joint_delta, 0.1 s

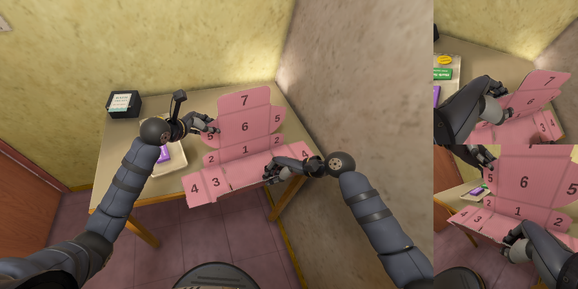R joints 8 34 -17 101 73 -67 -3, 441 -148 838, -33 49 -81, 86 51 -4, 0, tips 15 41 124, 20 53 125, 4 54 125, -13 53 122, -27 50 109. L joints 18 14 -21 111 28 -67 78, 560 37 966, 16 -84 -52, -90 -34 27, 21, tips 15 -29 124, 22 -64 125, 5 -65 125, -12 -66 122, -28 -65 109. Torso joints 739. Base. Head 3 52. Camera 124 4 1442, 61 4 -79, 6 -100 0

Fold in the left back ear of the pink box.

R501500499500499499503501t503531484i499481491m500493496r501497499l501499499 L500539529503562469484502t500501500i499499501m500499500r500499500l500497500
